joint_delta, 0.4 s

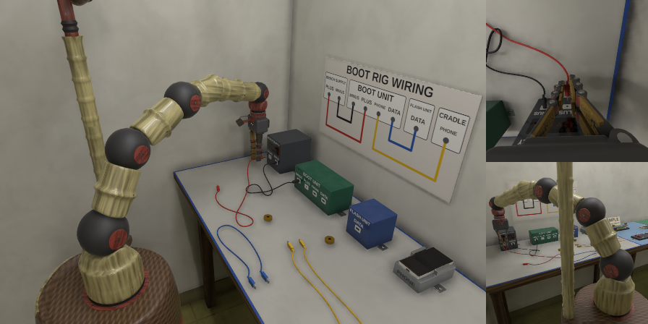R joints -55 31 28 47 0 74 30, 458 609 884, -1 0 -100, -42 91 0, 10. Torso joints 33. Base. Camera 413 -717 1529, -1 89 -45, 100 0 -2

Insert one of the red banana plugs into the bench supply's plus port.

R504513503475499506495490 B500500500
